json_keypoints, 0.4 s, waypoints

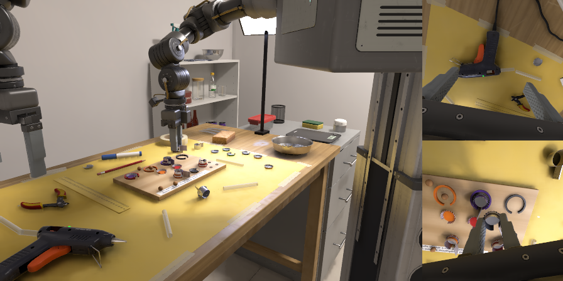R 392 -352 72, 0 0 -100, -30 -95 0, 25. L 606 110 185, 0 0 -100, 88 -47 0, 110. Base. Camera 291 580 357, -1 -96 -28, -100 1 0
{"right": {"points": [391.9, -351.9, 191.7, 399.0, -330.7, 71.7, 385.4, -373.2, 71.7]}, "left": {"points": [606.1, 109.5, 305.2, 663.1, 78.9, 185.1, 548.6, 140.4, 185.3]}, "base": [0.0, 0.0, 0.000]}

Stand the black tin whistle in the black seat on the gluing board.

{"right": {"points": [382.2, -387.4, 191.8, 398.5, -375.1, 71.8, 366.3, -399.9, 71.8]}, "left": {"points": [606.2, 109.8, 305.2, 663.2, 79.2, 185.0, 548.7, 140.7, 185.3]}, "base": [0.1, 0.0, 0.000]}
